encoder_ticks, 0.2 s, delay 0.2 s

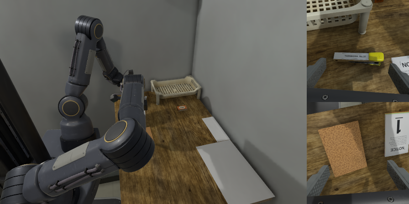R joints -9 61 65 94 121 -70 -92, 347 163 1031, -2 28 -96, -4 96 28, 101. L joints 9 18 -62 125 82 52 38, 346 451 960, 70 -11 -71, -16 -99 0, 110. Torso joints 545. Base. Camera 406 -495 1572, 2 82 -57, 100 -4 -3
1940,2744,2790,3119,3420,1248,1003,101,2149,2254,1344,3466,2977,2635,2477,110,545,0,0,2048

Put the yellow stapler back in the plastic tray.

1940,2744,2791,3120,3420,1249,1003,101,2180,2325,1394,3456,3065,2646,2429,110,545,0,0,2048
